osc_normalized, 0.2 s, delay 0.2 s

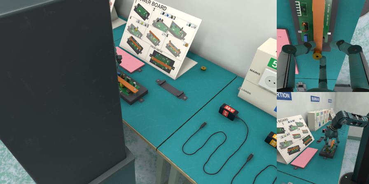R 325 -320 72, 0 0 -100, 34 94 0, 41, tips 0 -28 152, 24 14 153, -27 15 153. Base. Camera -426 51 754, 57 -41 -71, -60 -80 -2

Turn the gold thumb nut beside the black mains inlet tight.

[0.105, -0.045, 0.003, 0.000, 0.000, 0.000, 0.46, 0.000, 0.000, 0.000, 0.000, 0.000, 0.000, 0.010, -0.007, -0.002, 0.001, 0.000, -0.002]
